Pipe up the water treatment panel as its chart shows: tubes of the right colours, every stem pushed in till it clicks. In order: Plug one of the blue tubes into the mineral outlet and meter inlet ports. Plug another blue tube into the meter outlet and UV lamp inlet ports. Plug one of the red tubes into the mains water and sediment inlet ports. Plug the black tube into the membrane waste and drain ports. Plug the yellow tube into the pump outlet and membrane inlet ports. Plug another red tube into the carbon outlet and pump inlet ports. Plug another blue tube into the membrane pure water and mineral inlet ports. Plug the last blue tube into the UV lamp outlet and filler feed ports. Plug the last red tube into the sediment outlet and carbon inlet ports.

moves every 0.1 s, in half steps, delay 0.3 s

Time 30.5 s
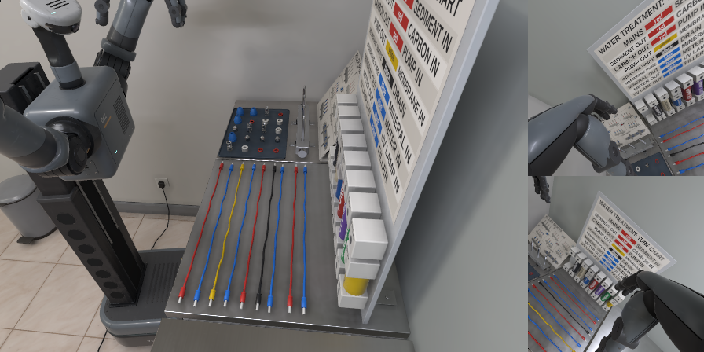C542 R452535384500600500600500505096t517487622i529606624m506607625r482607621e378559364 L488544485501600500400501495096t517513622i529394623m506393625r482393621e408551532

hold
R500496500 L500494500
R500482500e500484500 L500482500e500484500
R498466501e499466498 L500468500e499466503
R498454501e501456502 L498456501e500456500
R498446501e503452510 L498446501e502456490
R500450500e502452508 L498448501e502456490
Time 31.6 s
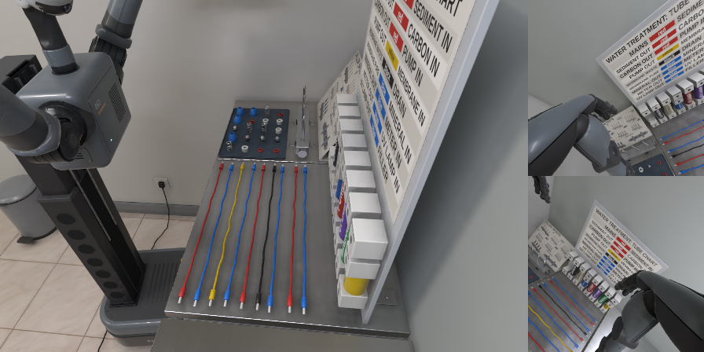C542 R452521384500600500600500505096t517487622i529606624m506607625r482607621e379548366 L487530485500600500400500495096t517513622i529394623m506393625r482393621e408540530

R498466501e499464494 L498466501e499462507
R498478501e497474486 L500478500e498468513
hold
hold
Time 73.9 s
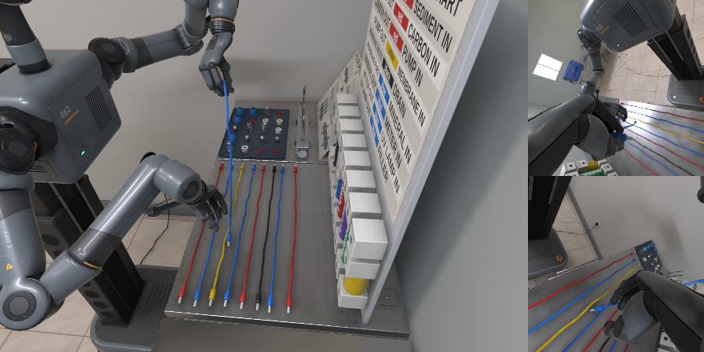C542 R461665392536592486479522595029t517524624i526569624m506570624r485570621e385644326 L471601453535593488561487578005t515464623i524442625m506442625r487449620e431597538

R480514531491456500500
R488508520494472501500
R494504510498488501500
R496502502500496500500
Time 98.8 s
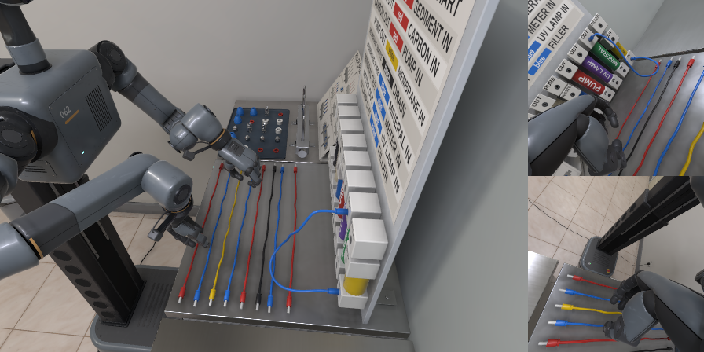C542 R455660370551586495428545553030t517523623i526570625m506569624r485570621e385593306 L483658422512598515410504543010t517472608i526435609m506456575r487460567e418654495

R495498507507508505500 L573584510488480504500
R497500504504506503500 L563570508492484502500
L543546505494490501500
R498500501 L522522502497496499500
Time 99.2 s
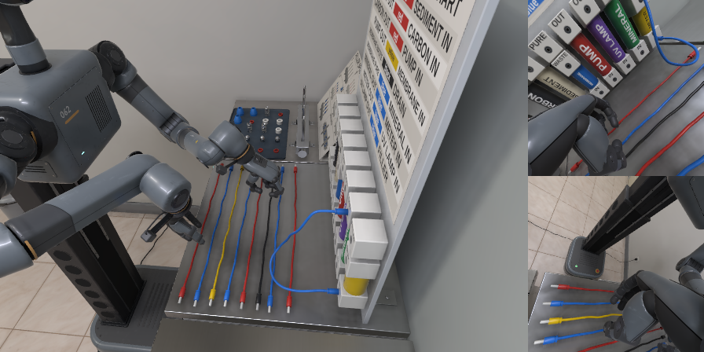C542 R452659374544590497434534567030t517523623i526570625m506569624r485570621e384593305 L499676424501600503401500516010t517472608i526435609m506456575r487460567e417656491

L507506501
L500500500499500498500
L500500500
hold
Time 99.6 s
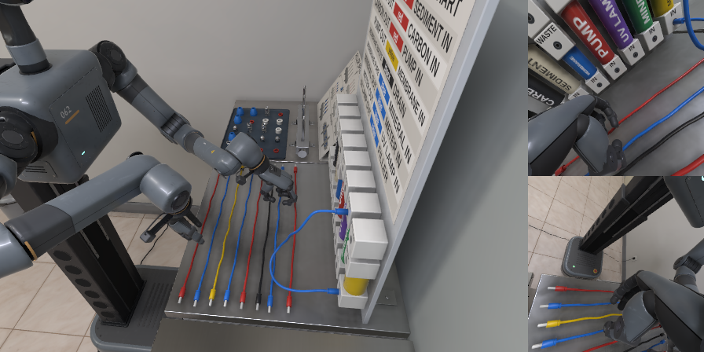C542 R452659374543590497435533568030t517523623i526570625m506569624r485570621e384592305 L506684425499600500400499510010t517472608i526435609m506456575r487460567e418655488

hold
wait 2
L499504498e506496508
L501510493e511492512
L501526481500502500500e514490506
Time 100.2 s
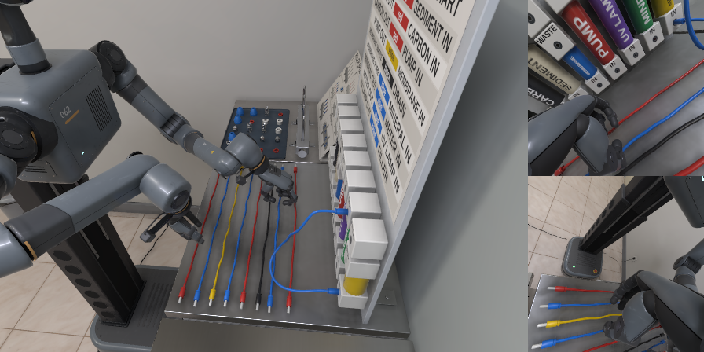C542 R452659374543590497435533568030t517523623i526570625m506569624r485570621e384593305 L507684425500600500400500510010t517472608i526435609m506456575r487460567e418655489

L500540470500504500500e508494494
L500542475
L499536485499502498500
L499524494
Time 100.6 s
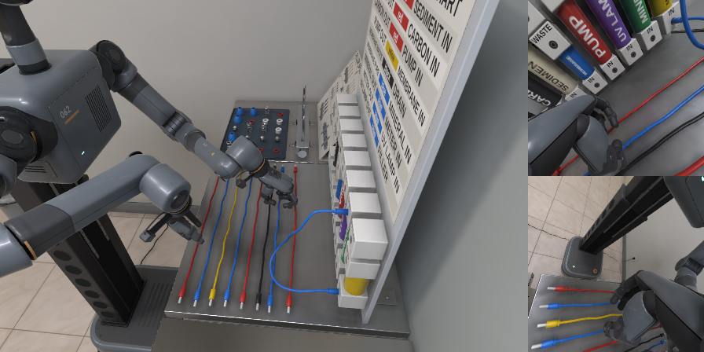C542 R452659374543590497435533568030t517523623i526570625m506569624r485570621e384593305 L507687423500600500401500510010t517472608i526435609m506456575r487460567e420654490

L499510498
L500502500500500500500
hold
L500500500
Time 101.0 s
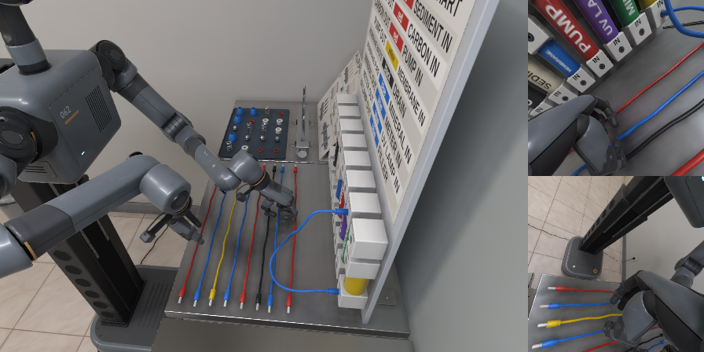C542 R452659374543590497435533568030t517523623i526570625m506569624r485570621e384592305 L507695419500600500401500512010t517472608i526435609m506456575r487460567e420654488

hold
hold
L498502501
L498506501
L500506500
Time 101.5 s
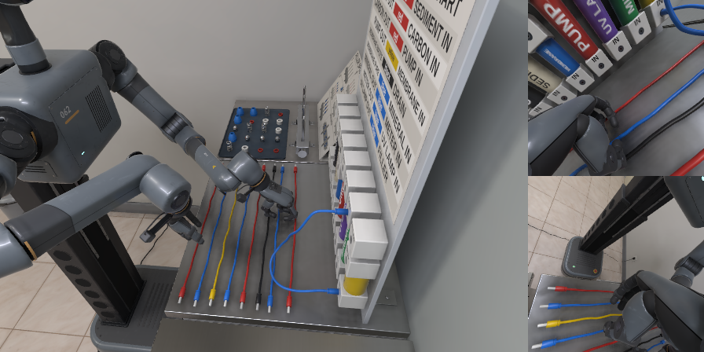C542 R452659374543590497435533568030t517523623i526570625m506569624r485570621e384593305 L507695419500600500401500512010t517472608i526435609m506456575r487460567e420654488

L500506500
L500506500
L500508500
L500508500e505496506
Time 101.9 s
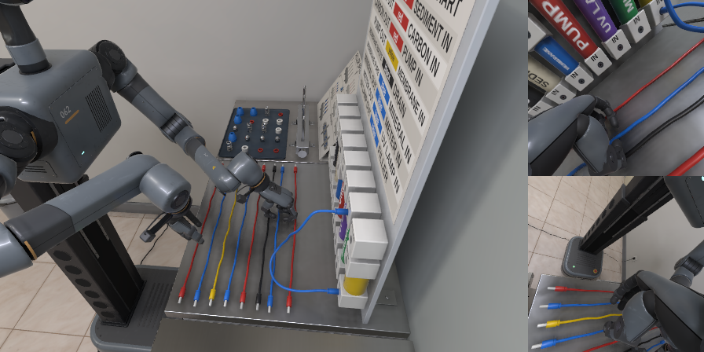C542 R452659374543590497435533568030t517523623i526570625m506569624r485570621e384593305 L507696419500600500401500512010t517472608i526435609m506456575r487460567e420654488

L500500500e500500500
hold
L501500502
hold
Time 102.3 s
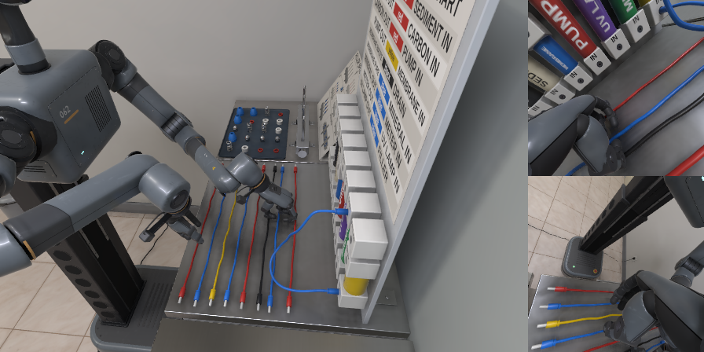C542 R452659374543590497435533568030t517523623i526570625m506569624r485570621e384592305 L507697419500600500401500512010t517472608i526435609m506456575r487460567e420654488

hold
Lt500500499
hold
Lt500495500i500505500
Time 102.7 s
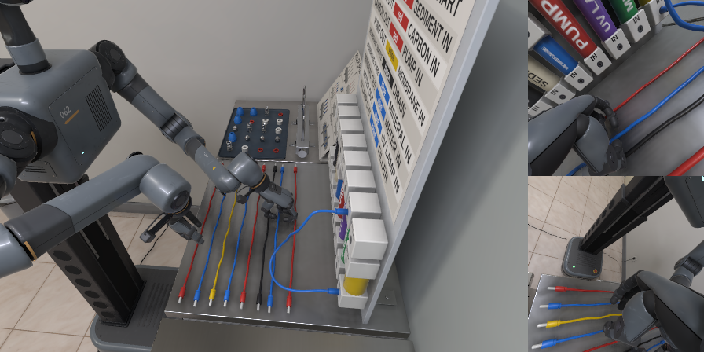C542 R452659374543590497435533568030t517523623i526570625m506569624r485570621e384593305 L507697419500600500401500512010t517472608i526435609m506456575r487460567e420654488

Le505496506
L500502500i500505500
Li500505500
Li500505500
Lt500498500i500505500
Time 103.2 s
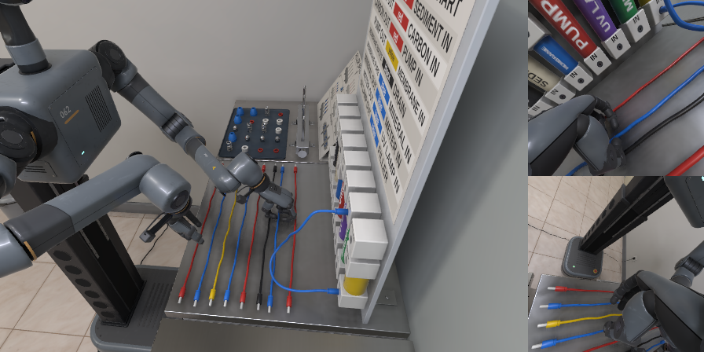C542 R452659374543590497435533568030t517523623i526570625m506569624r485570621e384592305 L507697419500600500401500512004t517468608i525440609m506456575r487460567e420654488

Lt500496500i500505500
Lt500496500i500505500
Lt500495500i500505499
Li500505499
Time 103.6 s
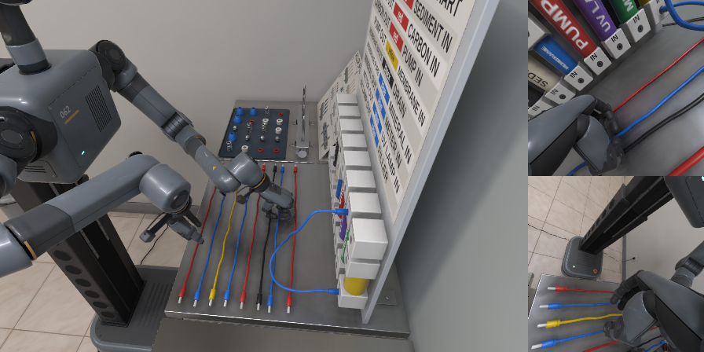C542 R452659374543590497435533568030t517523623i526570625m506569624r485570621e384592305 L507697419500600500401500512000t518467608i525446609m506456575r487460567e420654488

Lt500498499i500505498
Lt501495497i500505497m500500499r500500499
Lt501490495i499509494m500500497r500500497
Lt502486493i499512491
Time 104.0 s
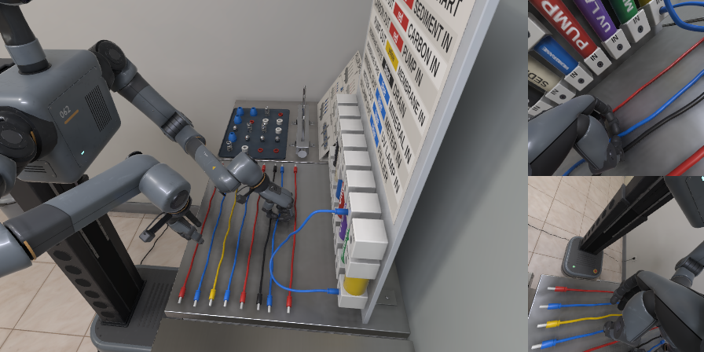C542 R452659374543590497435533568030t517523623i526570625m506569624r485570621e384592305 L507697419500600500401500512000t517465609i524449610m506456575r487460567e420654488

Lm500500497r500500497
L500504500m500500497r500500497
Lm500500497r500500497
Lm500500497r500500497
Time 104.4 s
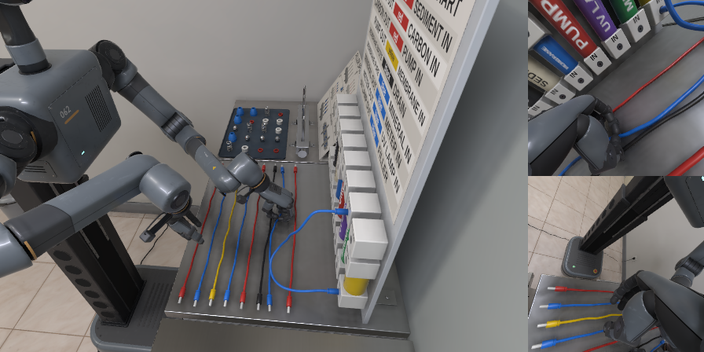C542 R452659374543590497435533568030t517523623i526570625m506569624r485570621e384592305 L507697419500600500401500512000t518464608i524450609m506456572r487460564e420654488

Lt502487494m500500497r500500497
Lm500500497
Lm500500497r500499497
Lm500500497
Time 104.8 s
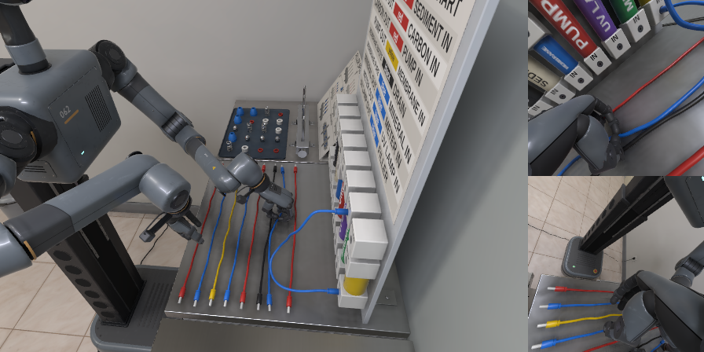C542 R452659374543590497435533568030t517523623i526570625m506569624r485570621e384592305 L507697419500600500401500512000t518464608i524450609m506456568r487460560e420654488

L501498502m500499498
L500490500r500499499
L500470500
L498444496500498496500
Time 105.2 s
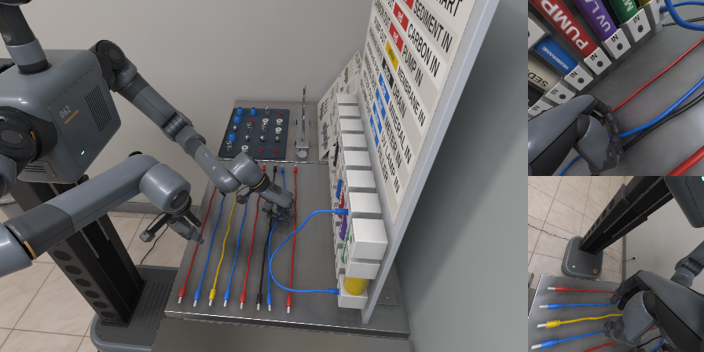C542 R452659374543590497435533568030t517523623i526570625m506569624r485570621e384592305 L507697419500600500401500512000t518464608i524450609m506456564r487459557e420654488

L495422496501496493500r500499500e512492505
L492404493501496488500e513490504
L491394491500494487500e514490497
L493390490500494487500e516488492
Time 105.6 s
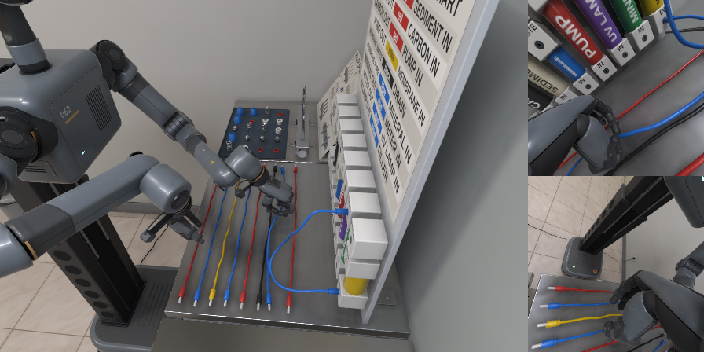C542 R452659374543590497435533568030t517523623i526570625m506569624r485570621e384592305 L507688419502600500401502511000t518463608i524450609m506455564r486458556e421653489

L493390490500494487500e520484487
L493390490499492485500e529476491
L490390489501492484500e534472491
L488390490501492484500e532472483
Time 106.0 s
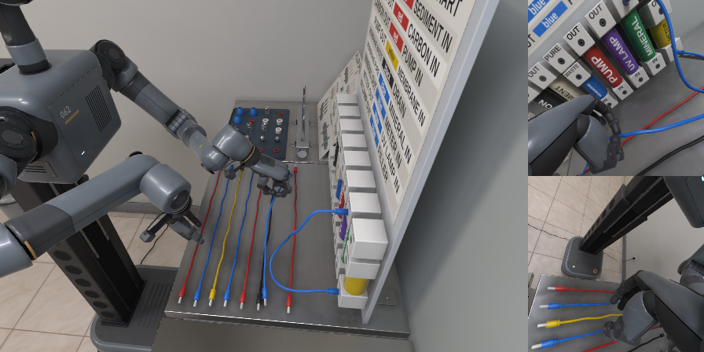C542 R452659374543590497435533568030t517523623i526570625m506569624r485570621e384593305 L505668417511599500401511507000t518463608i524450609m506455564r486457557e424651489

L479394486500492482500e525474478
L467400481501494477500
L450414477501494472500
L431436475500494470500
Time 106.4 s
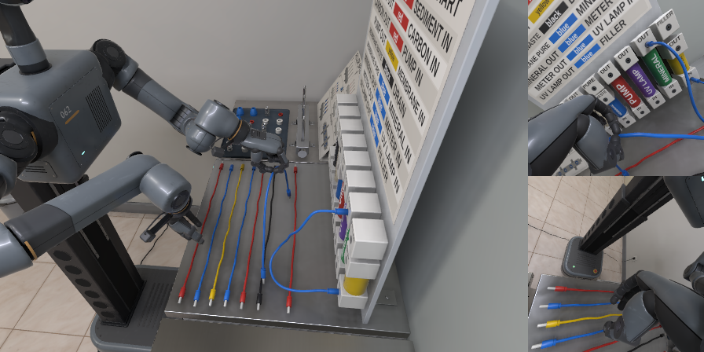C542 R452659374543590497435533568030t517523623i526570625m506569624r485570621e384593305 L503640415525597500403525500000t518463608i524450609m506455564r486457557e430646486

L416460476503494471500
L404482476502494474500e493508490
L408500478502496478500i499512491e484516486
L423512486502496486500e478522484
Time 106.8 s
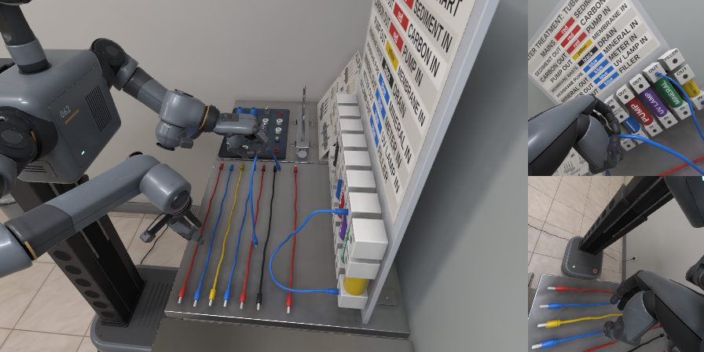C542 R452659374543590497435533568030t517523623i526570625m506569624r485570621e384592305 L491623410545589502411545496000t518463608i524450609m506455564r486457557e433643482

L441520490501496493500e480518488
L456526494
R501500502 L472534499501498502500
R500502504 L487540505501496502500
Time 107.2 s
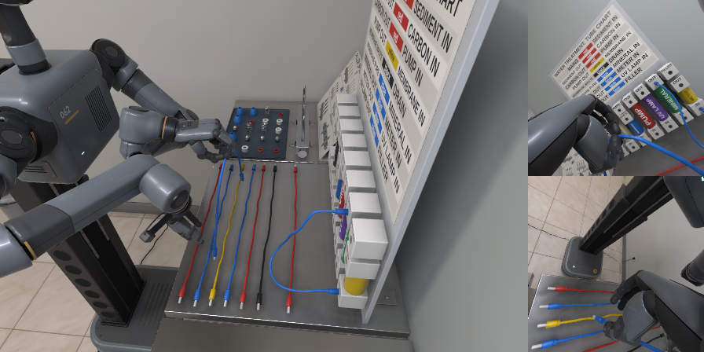C542 R452659374543590497435533568030t517523623i526570625m506569624r485570621e384593305 L473623406557582504419558493000t518463608i524450609m506455564r486457557e430646479

R500508509 L495540512
R502514517 L499538516501498502500
R504518525 L502534526501496502500
R501520529 L503530537500496500500
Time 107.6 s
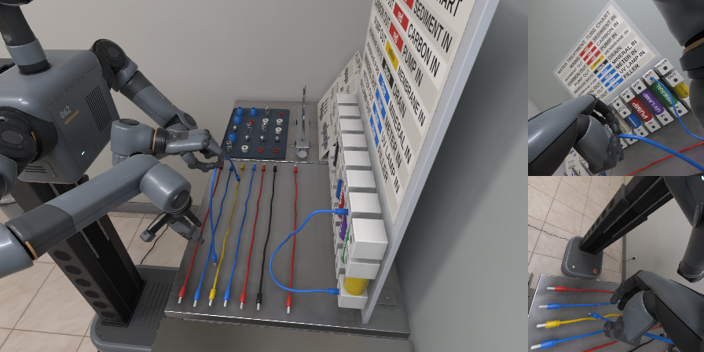C542 R452659374543590497435533568030t517523623i526570625m506569624r485570621e384593305 L468630406557582506419558492000t517463608i524450609m506455564r486457557e426649479

R501522529 L503526546500496500500e472520542
R501522529 L504520547500496500500t502487493e459526537
R500520527 L502518544500496500500e453526531
R501518524501500502500 L502516538500496500500e454524524
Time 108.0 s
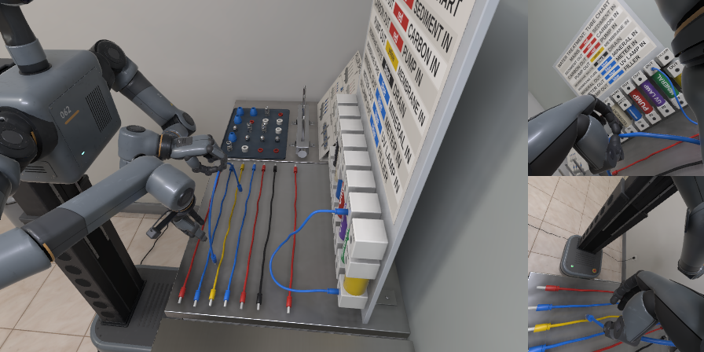C542 R453664380543590497435533568030t517523623i526570625m506569624r485570621e387598306 L468637413557582507419558490000t517463608i524450609m506455564r486457557e422652486

R501514520 L502514526e461520516
R501508511 L503508514e471514506
R500504504 Le484508499
L498500501
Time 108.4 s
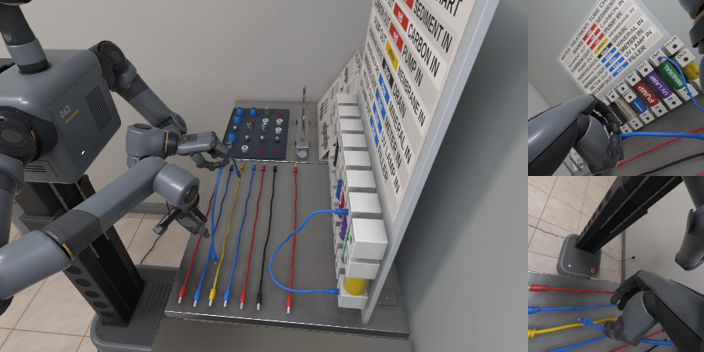C542 R453668385542591498434532568030t517523623i526570625m506569624r485570621e392603308 L469641422557582509419557487000t517463608i524450609m506455564r486457557e413658493

hold
hold
hold
hold
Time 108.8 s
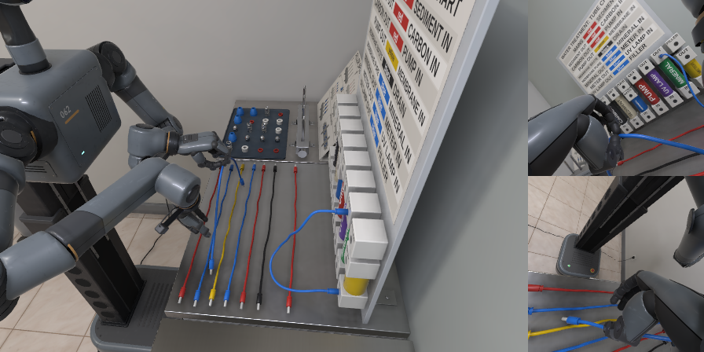C542 R453669386542591498434532568030t517523623i526570625m506569624r485570621e393605309 L469642423557582509419557487000t517463608i524450609m506455564r486457557e409660494

hold
hold
R499500498
R502506495497500499500
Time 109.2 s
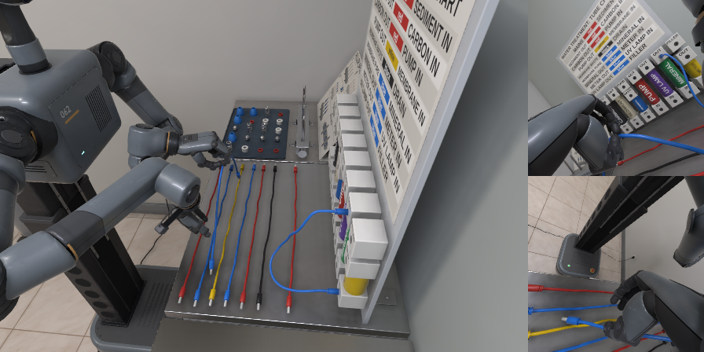C542 R453669386542591498434532568030t517523623i526570625m506569624r485570621e393605309 L469642423557582509419557487000t517463608i524450609m506455564r486457557e409660494

R503518489494500501500
R506538477487502505500
R508556464480502506500
R511560465480502506500
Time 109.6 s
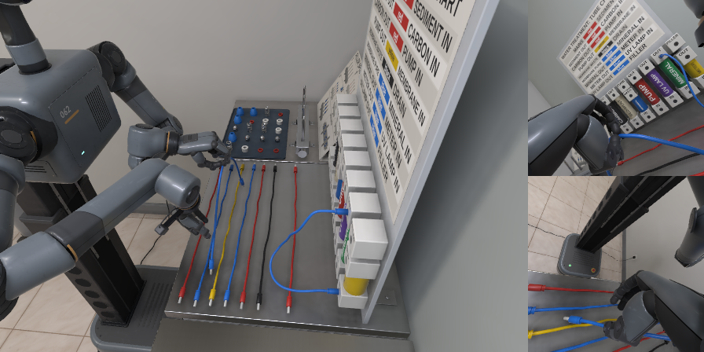C542 R453670385542590496434534568030t517523623i526570625m506569624r485570621e393605309 L469642423557582509419558487000t517463608i524450609m506455564r486457557e409660494

R513554473486502503500
R511544483
R511534492497500499500
R509522495
